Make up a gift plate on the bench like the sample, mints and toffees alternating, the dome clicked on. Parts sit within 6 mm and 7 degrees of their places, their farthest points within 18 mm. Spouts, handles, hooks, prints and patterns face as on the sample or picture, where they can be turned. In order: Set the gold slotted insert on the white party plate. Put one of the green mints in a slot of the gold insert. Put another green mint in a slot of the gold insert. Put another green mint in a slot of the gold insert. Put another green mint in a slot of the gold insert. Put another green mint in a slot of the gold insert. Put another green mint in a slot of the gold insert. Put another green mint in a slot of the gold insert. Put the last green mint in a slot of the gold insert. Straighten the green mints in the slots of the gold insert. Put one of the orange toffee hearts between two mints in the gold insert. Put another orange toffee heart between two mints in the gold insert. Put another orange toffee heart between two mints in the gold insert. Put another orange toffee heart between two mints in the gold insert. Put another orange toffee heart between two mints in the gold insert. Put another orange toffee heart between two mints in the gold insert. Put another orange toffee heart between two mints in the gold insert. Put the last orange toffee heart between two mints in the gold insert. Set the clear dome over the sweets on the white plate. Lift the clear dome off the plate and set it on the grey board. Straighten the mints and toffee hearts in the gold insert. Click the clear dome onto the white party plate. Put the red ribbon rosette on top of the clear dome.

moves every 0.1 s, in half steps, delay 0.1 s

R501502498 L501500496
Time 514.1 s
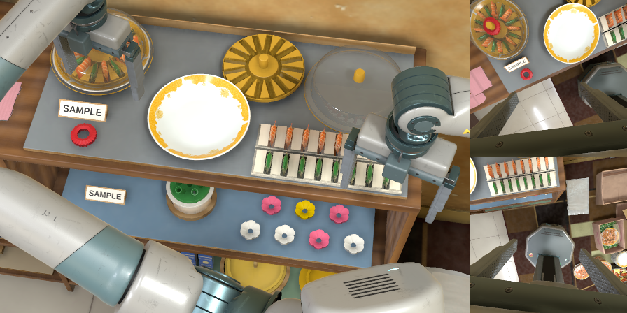C560 R554770383500600500590500457128e636726372 L436782449500600500590500457128e393731376

B502496499
B508487498
B517474496
B524463494
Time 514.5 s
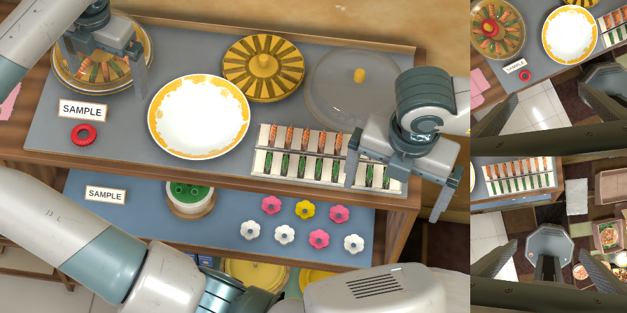C560 R559770383501600500590499457128e642726372 L441782450501600500590499457128e400730378

B529454492
B532449491
R496500495 B533448491
B530452491
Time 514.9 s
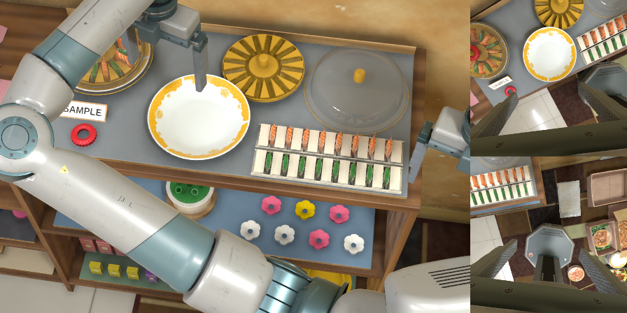C560 R588770385500600500589500454128e668726372 L471782455500600500589500454128e426730384

B526460492
B519470494
B512482497
hold
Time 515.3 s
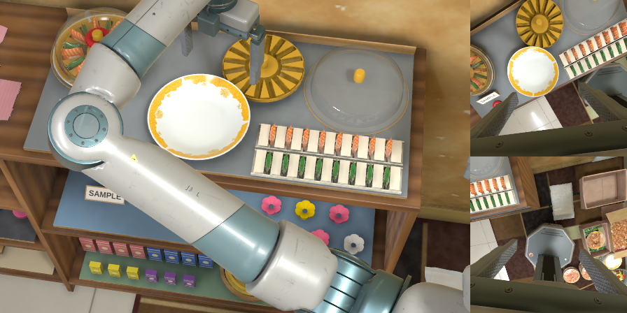C560 R605770386500600500588500453128e685726372 L490782458500600500588500453128e443731388

hold
hold
hold
hold
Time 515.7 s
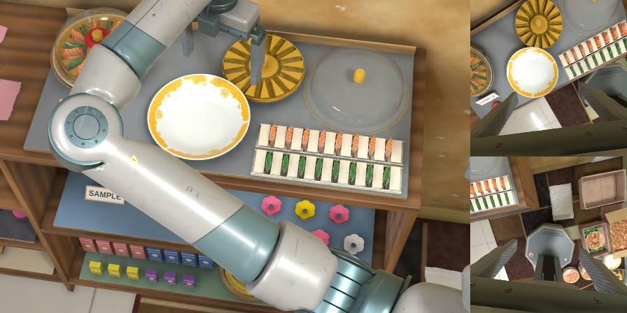C560 R603770386500600500588500453128e685726372 L488782458501600500588499453128e443731388

hold
hold
hold
hold
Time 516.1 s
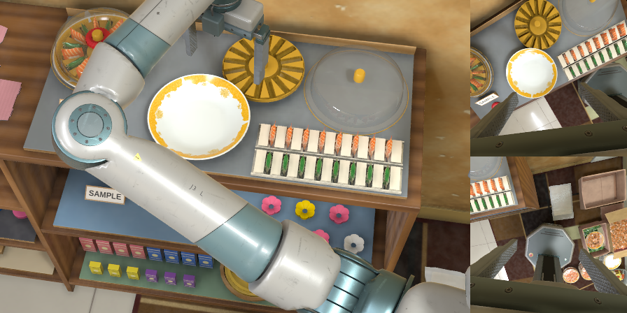C560 R605770386500600500588500453128e685726372 L490782458500600500588500453128e443731388

hold
L501500498
hold
hold
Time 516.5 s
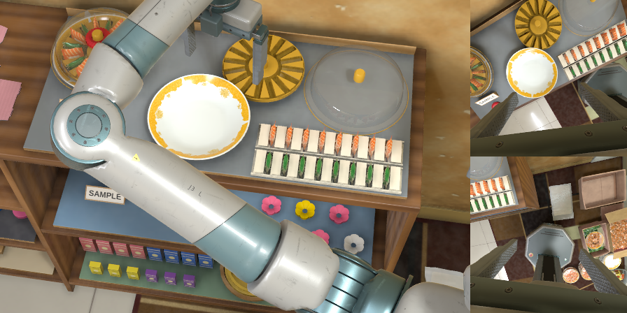C560 R605770386500600500588500453128e685726372 L489782458500600500588500453128e443731388

L506510507500498500460
L513522523500494500460
L529546550500490500460
L540568578500484500460
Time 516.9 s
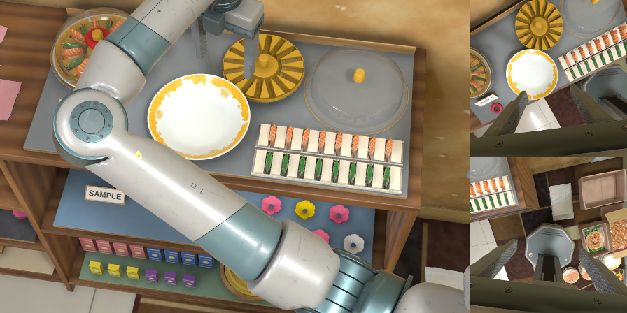C560 R604770386500600500588500453128e685726372 L490784460500600499589500454074e444730389

L549584594500480500461e570464578
L554590603502478499500
L555592607504478499500
L557596609504478499500
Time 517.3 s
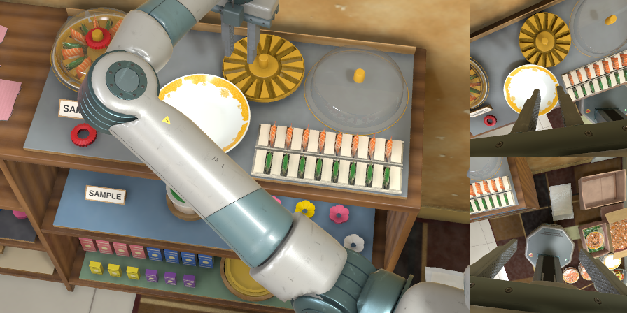C560 R605770386500600500588500453128e685726372 L498797476500600498593500464034e454726401

L555610609504478499500
L554622605502478499500
L545618585502482499500
L534600561504488499500
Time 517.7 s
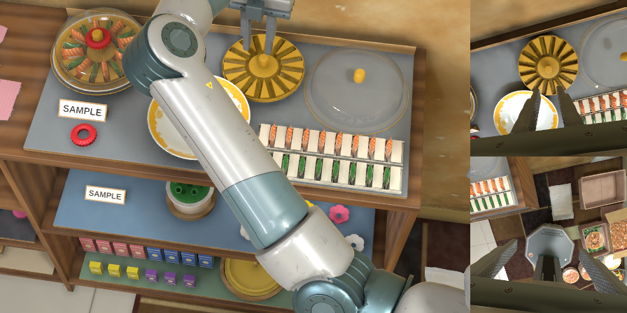C560 R605770386500600500588500453128e685726372 L507817496500600498597500478034e473728422

L520566534
hold
hold
hold
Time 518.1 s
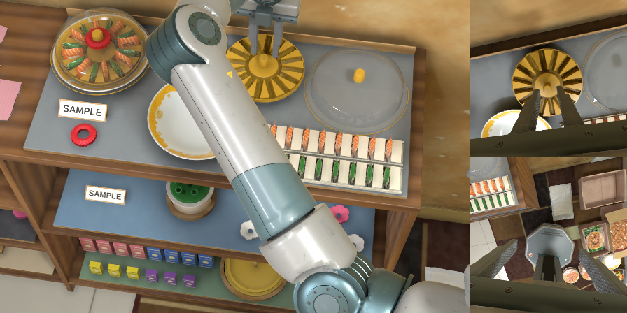C560 R604770386500600500588500453128e685726372 L510826500500600500598500480034e477731426

hold
hold
hold
hold
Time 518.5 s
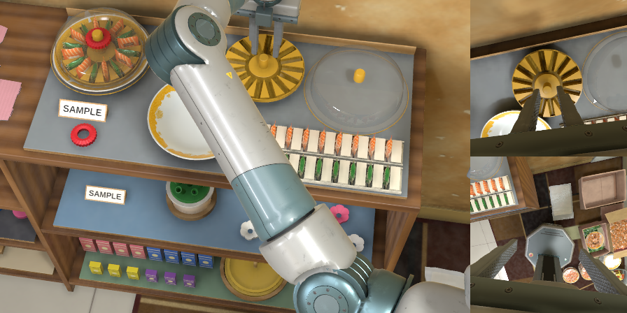C560 R605770386500600500588500453128e685726372 L510826500500600500598500480034e477732426

L500498494
hold
hold
hold
hold
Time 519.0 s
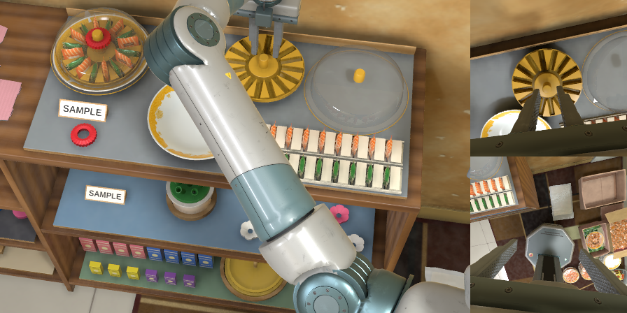C560 R605770386500600500588500453128e685726372 L510826500500600500598500480034e476731426

L498528499500496500500
L496554499500494500500
L493566498
L498556499
L499540498
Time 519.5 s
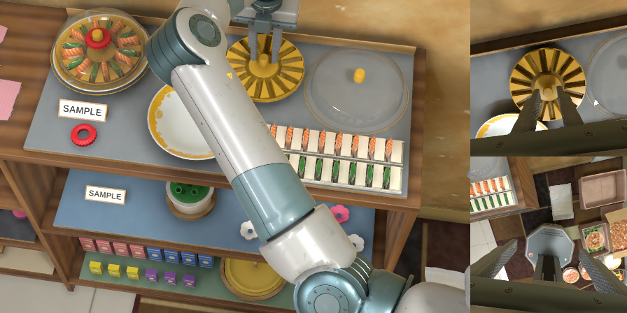C560 R605770386500600500588500453128e685726372 L509833500500600500598500482034e477735428

L501530498
L501518496
hold
L499508496
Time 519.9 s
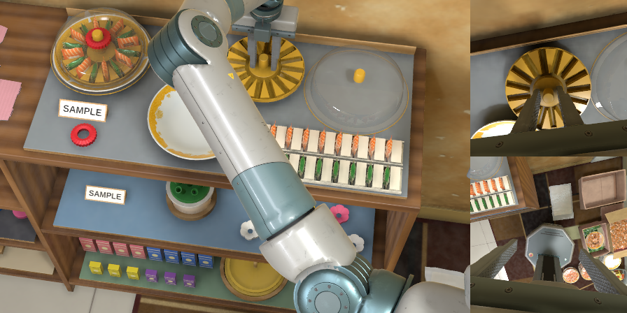C560 R605770386500600500588500453128e685726372 L509837500500600500598500483034e477736429

hold
hold
L499504496
L499500496500500500495
L499498496
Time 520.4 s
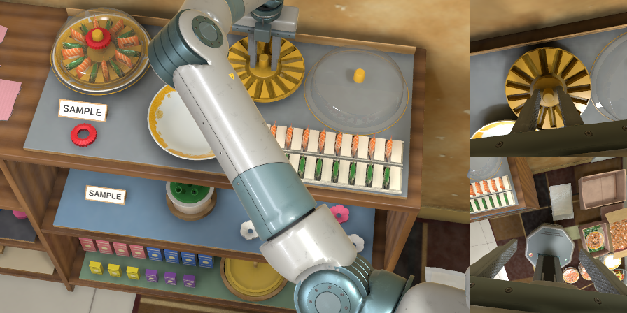C560 R605770386500600500588500453128e685726372 L509837500500600500598500483029e477736429

L499498496500500500495
hold
L501498498500500500495
hold
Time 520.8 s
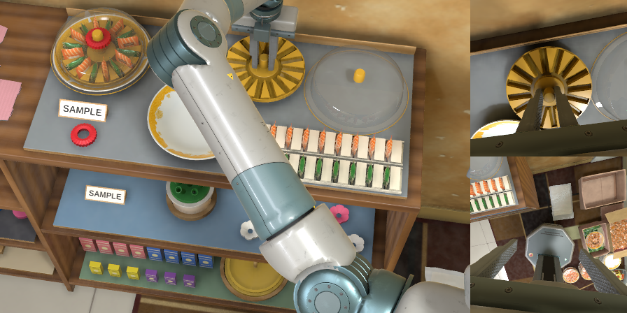C560 R604770386500600500588500453128e685726372 L509837500500600500598500483020e477736429

L501500498500500500495
hold
L502500499
L506498507
L513496515
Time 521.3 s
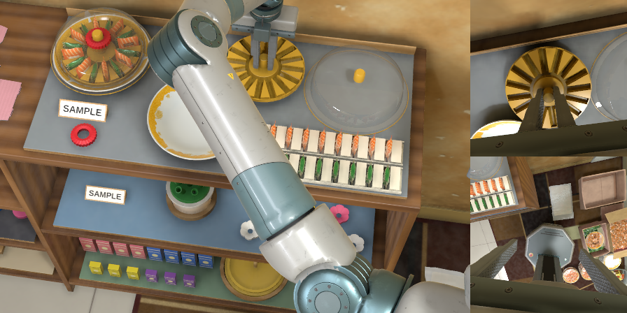C560 R605770386500600500588500453128e685726372 L509837500500600500598500483019e477736429

L513488515
L508476508
L502446501
L500420500
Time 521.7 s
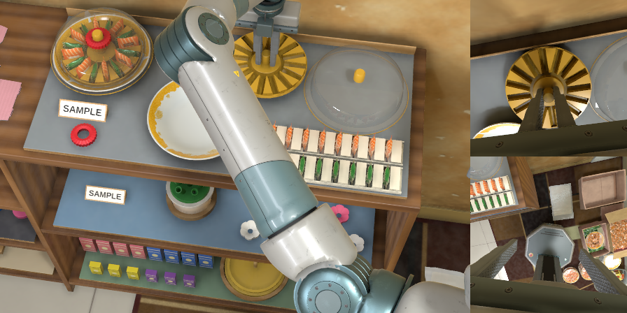C560 R605770386500600500588500453128e685726372 L510835502500600498598500483019e479736430

L489426484e489462476
L472448468e472472468
L442472440501498502500
L417484417
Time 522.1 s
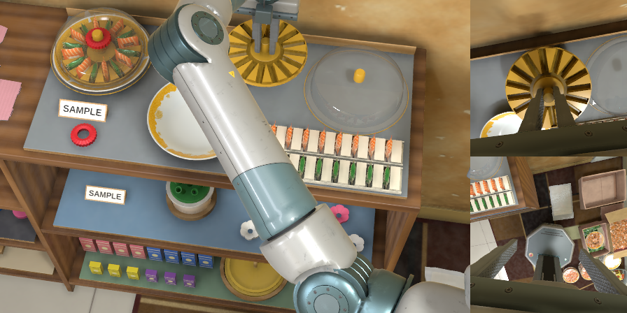C560 R605770386500600500588500453128e685726372 L508824500500600500598500483019e474731424

L410492407e388526417
L415496410498498501500e395542421
L424498420e409548428
L430502426e427532431
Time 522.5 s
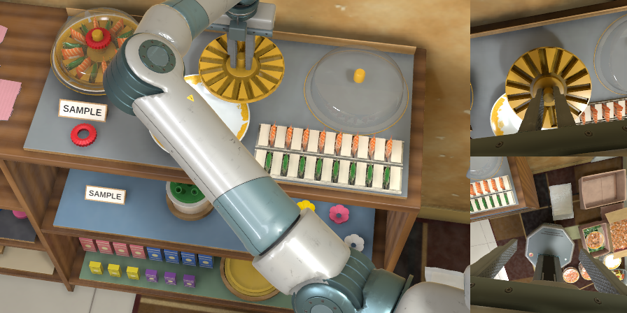C560 R604770386500600500588500453128e685726372 L495823488500600501599500484019e459734413

L432506428e446502432
L432508428e465468433
L433510430498498501500e480446435
L441512438e481464445
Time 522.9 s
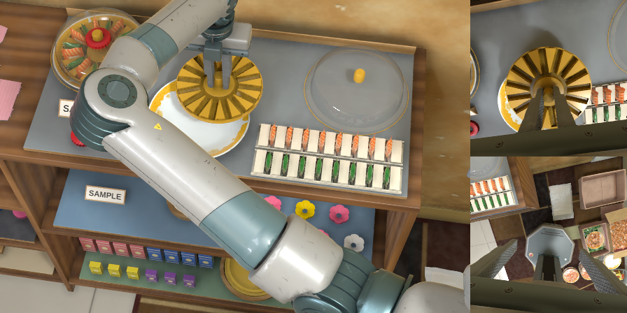C560 R605770386500600500588500453128e685726372 L483824475500600500599500484019e447735398

L452516449e482482457
L471514469e487498475
hold
hold
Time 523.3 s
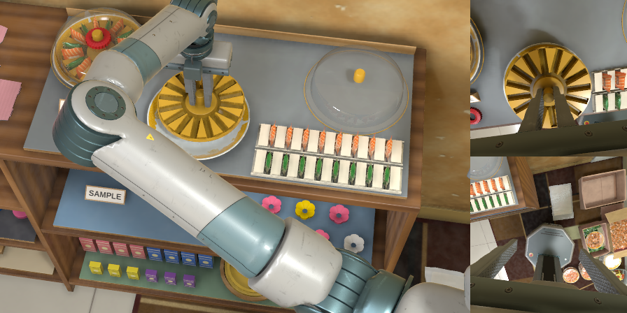C560 R604770386500600500588500453128e685726372 L475826467500600500599500485019e445733392

L501500496
hold
hold
L499512496
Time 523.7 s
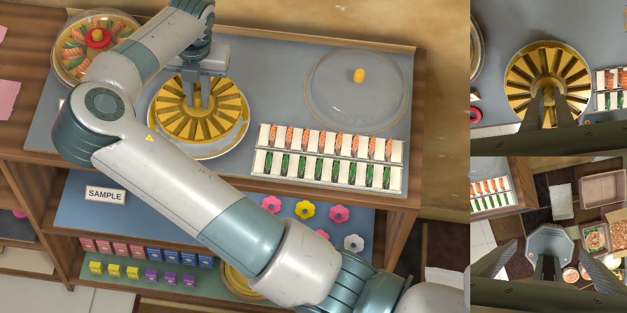C560 R605770386500600500588500453128e685726372 L475826467500600500599500485019e445733392

L496532495
L496544493
L498546494
L501534496
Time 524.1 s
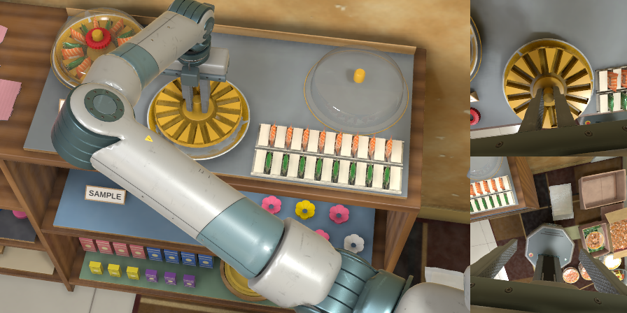C560 R605770386500600500588500453128e685726372 L475831467500600499599500485019e444735393

L501526496
L501514498
L501508498
hold
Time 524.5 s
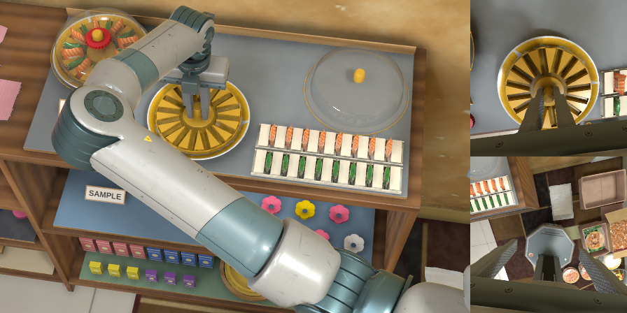C560 R605770386500600500588500453128e685726372 L475835466500600499599500485019e444737394

L499502498502500501514
hold
hold
L501498498500500500500
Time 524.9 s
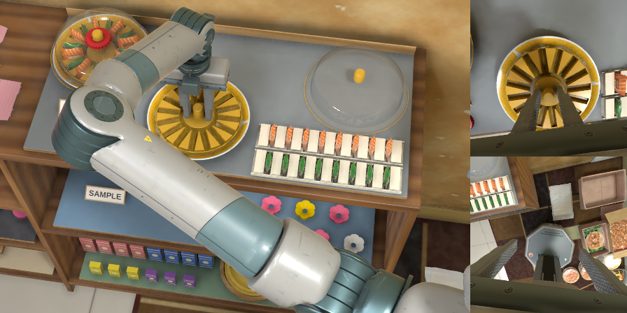C560 R605770386500600500588500453128e685726372 L475835466500600500599500485033e444737393

hold
L501500498
hold
hold
L499496496
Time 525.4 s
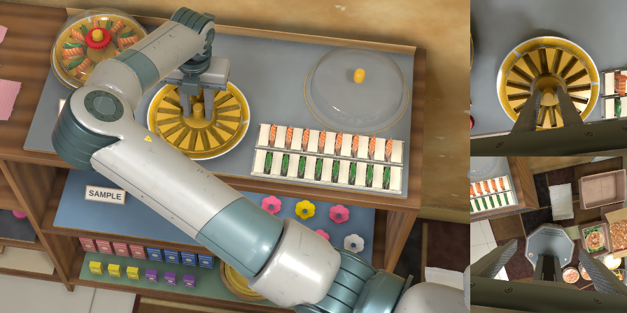C560 R605770386500600500588500453128e685726372 L475835466500600500599500485033e444737393

L499470496
L503446495
L514442490
L531456477500500500495
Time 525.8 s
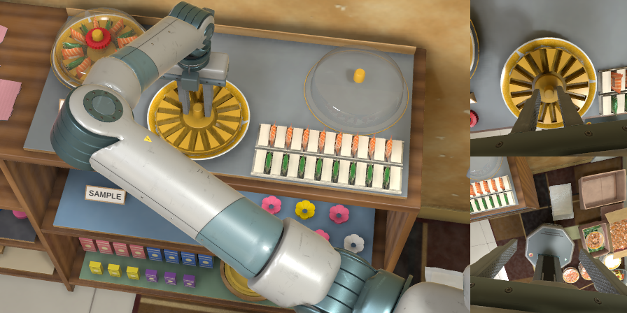C560 R604770386500600500588500453128e685726372 L475829466500600500599500485033e444734392

L560472456
L589482438500500500495e514460492
L611488423e518458497
L619496415500500500495e520464505
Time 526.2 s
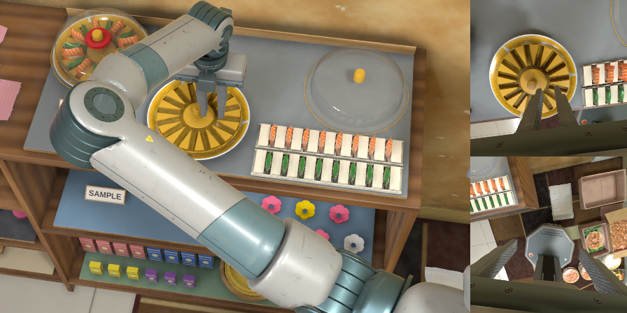C560 R604770386500600500588500453128e685726372 L485825460499600501599501485023e445730390

L621514412e521478517
L616532416e523492529
L593548432e519508538
L568556452e513518538
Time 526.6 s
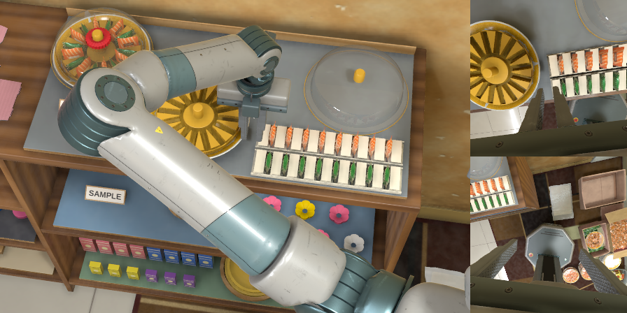C560 R605770386500600500588500453128e685726372 L506828445499600501599502485018e450725394

L538556473
L518554484
L506548492
L503542497
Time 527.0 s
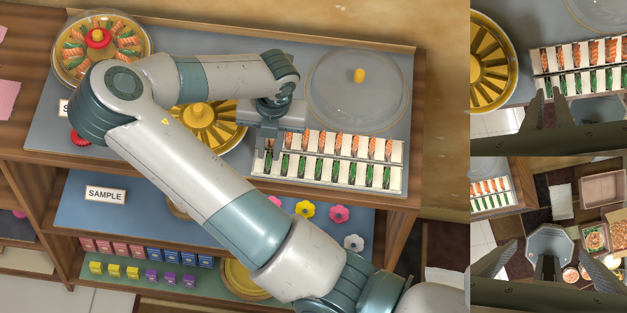C560 R604770386500600500588500453128e685726372 L511837442499600500599501485018e451729399

L501532498
L502522499
L501514498
hold
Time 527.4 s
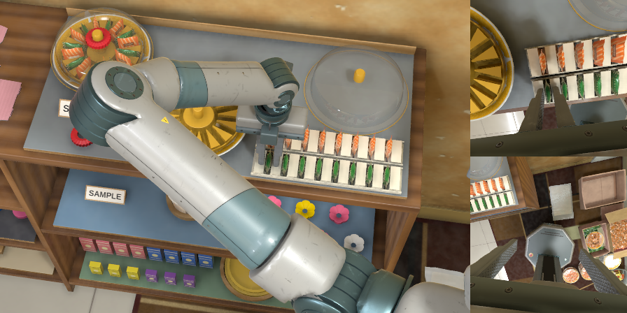C560 R605770386500600500588500453128e685726372 L511841442500600500599500485018e450732401

hold
L499500498
hold
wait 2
L499500496500498500497
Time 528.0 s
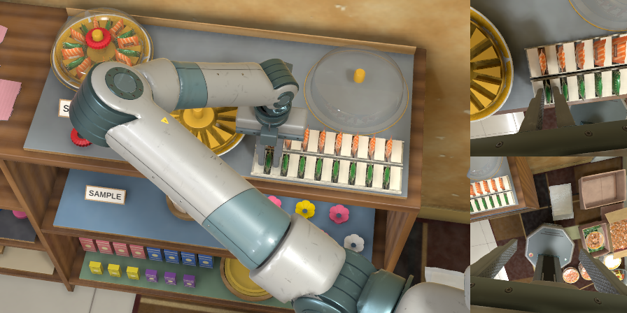C560 R605770386500600500588500453128e685726372 L511842442500600500599500485018e450733401

hold
L499500496500498500497
L499500496500500500500
L499502498500500500497
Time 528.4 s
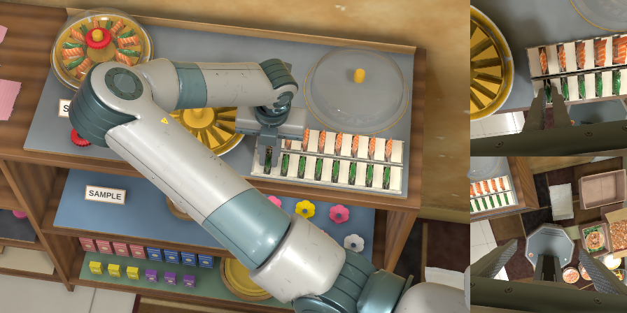C560 R605770386500600500588500453128e685726372 L511842442500600500599500486012e450733401

hold
L499502498500500500497
hold
L501498498
L501478498
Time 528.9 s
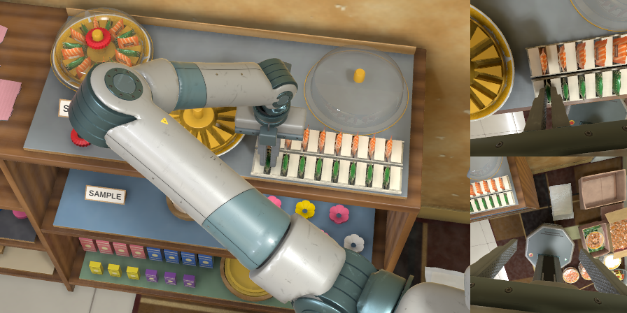C560 R605770386500600500588500453128e685726372 L511842442500600500599500486009e450733401

L501454498
L501430498
L499422496
L487428499
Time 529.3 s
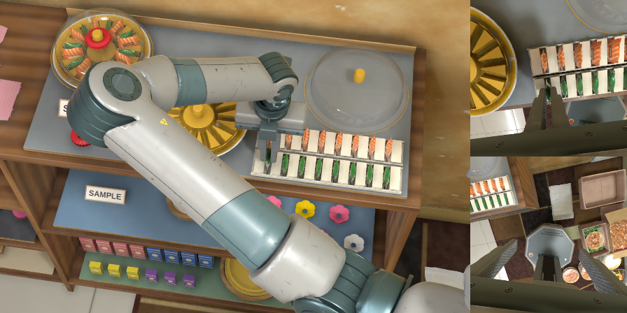C560 R605770386500600500588500453128e685726372 L511834442500600500599500486009e450727397

L470440504
L437452513
L406460522e476480438
L383474528e475488439
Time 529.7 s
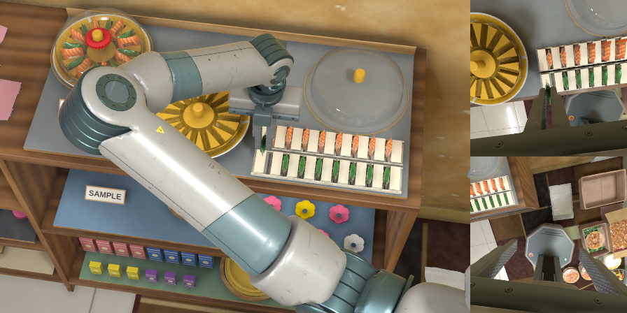C560 R605770386500600500588500453128e685726372 L505824444500600500599500485009e448723388

L374486531e477494446
L374502531e478504458
L378510530e481508470
L401514524
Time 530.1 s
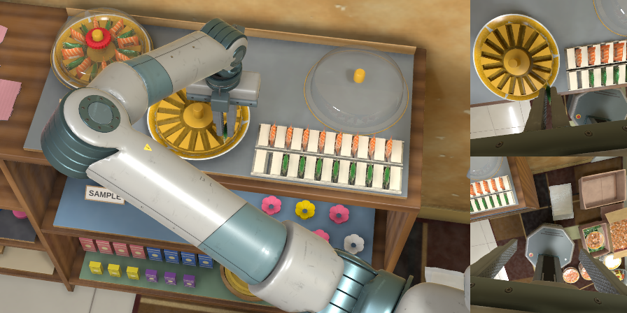C560 R604770386500600500588500453128e685726372 L484822449501600500599499486009e444723380

L430516516
L462512506
hold
hold
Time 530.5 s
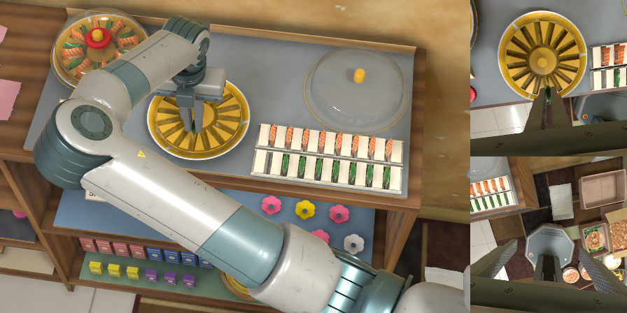C560 R604770386500600500588500453128e685726372 L473824452500600500599499486009e442725379

hold
hold
L499526498
L499548498
L501560496
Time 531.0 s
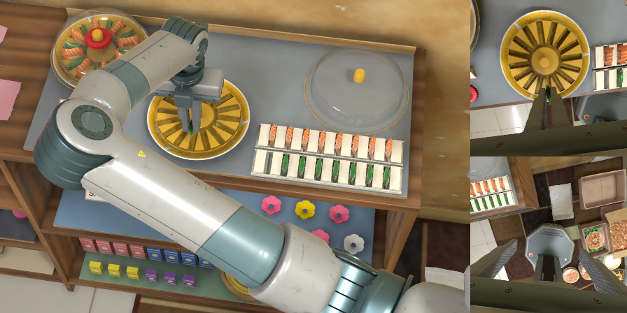C560 R605770386500600500588500453128e685726372 L472826452500600500599500486009e442726380

L501550498
L501534498
L501522498
hold
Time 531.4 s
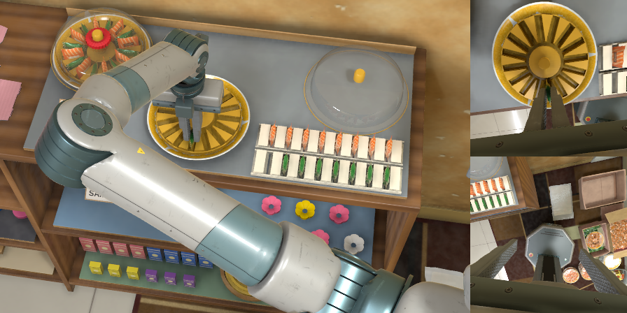C560 R604770386500600500588500453128e685726372 L472834452500600500599500486009e441729382

L501506498
hold
L501502496500500500509
hold
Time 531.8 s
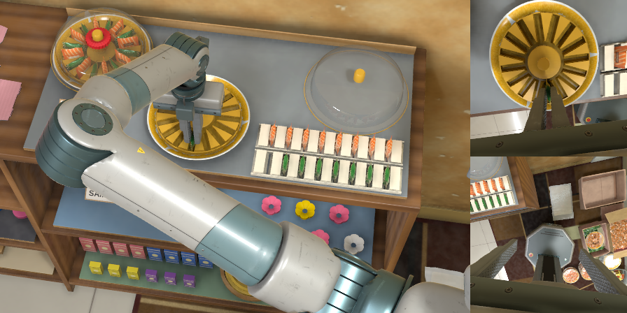C560 R605770386500600500588500453128e685726372 L472835452500600500599500486010e441729382

hold
L499500498
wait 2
L501474498
L503450497
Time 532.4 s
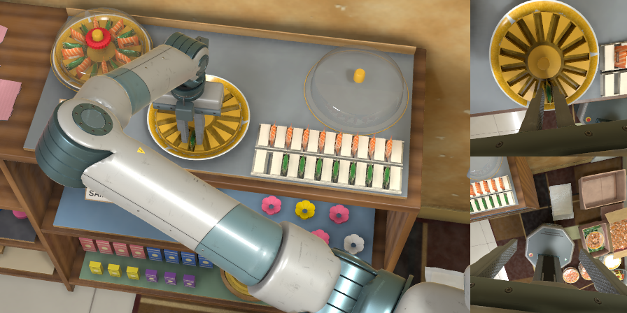C560 R605770386500600500588500453128e685726372 L472835452500600500599500486018e441729382

L517444493
L538456487
L577472478
L614480470e520484526
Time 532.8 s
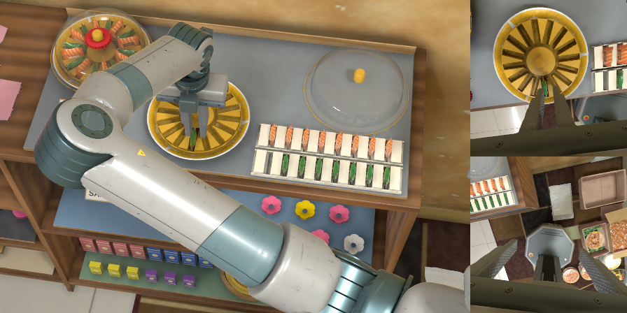C560 R605770386500600500588500453128e685726372 L476827451500600500599500485018e442726380

L644488464e526490542
L655496459e531496558
L658514458e533510574
L651530460e531536587
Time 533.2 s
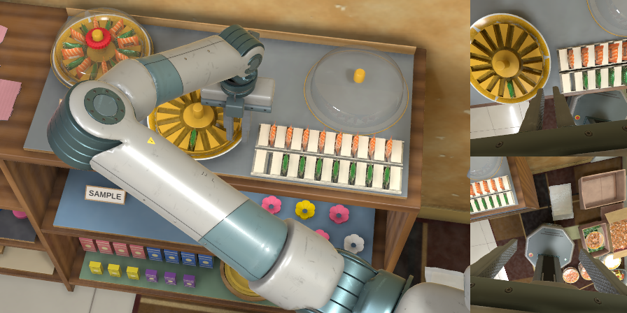C560 R605770386500600500588500453128e685726372 L502825445499600500599501485018e448724390

L622548468e522560585
L587556476e515560568
L548558485
L523554492
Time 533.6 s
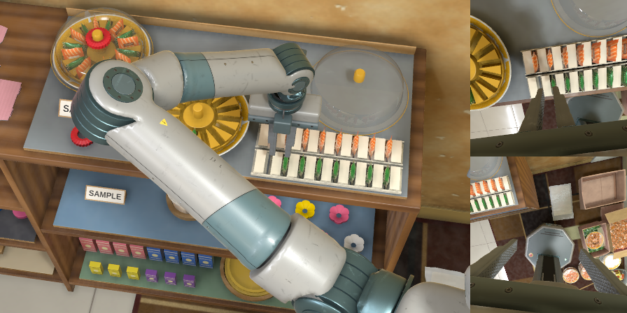C560 R605770387500600500588500453128e685726372 L517832441499600500599501486018e451731400

L509548495
L503540497
L501532498
L499522498
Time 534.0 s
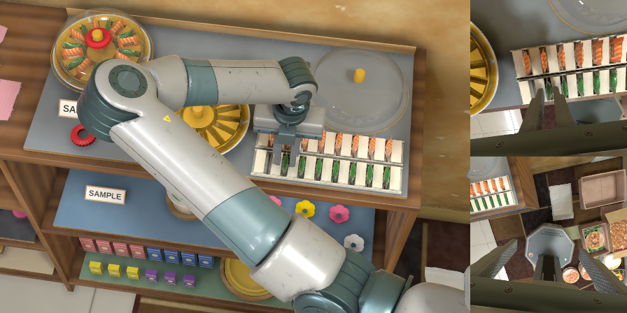C560 R605770386500600500588500453128e685726372 L519840441500600500599500486018e452736405

L499514498
hold
hold
hold
